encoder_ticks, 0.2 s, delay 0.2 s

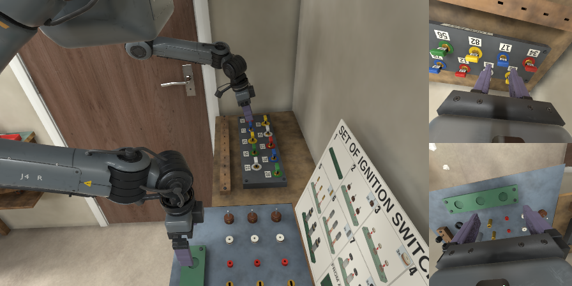R joints -58 16 -7 128 -6 -69 22, 89 -235 108, 0 0 -100, 0 100 0, 94. L joints -31 21 10 109 -44 -57 47, 273 346 80, 22 0 -98, 0 100 0, 39. Torso joints 681. Base. Camera 211 -603 652, -8 80 -59, 99 2 -10
1391,2225,1965,3502,1985,1266,2300,94,1691,2290,2157,3288,1549,1396,2580,39,681,0,0,2048

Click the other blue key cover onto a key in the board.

1391,2224,1966,3502,1984,1266,2300,94,1824,2174,2224,3275,1225,1221,2752,79,681,0,0,2048
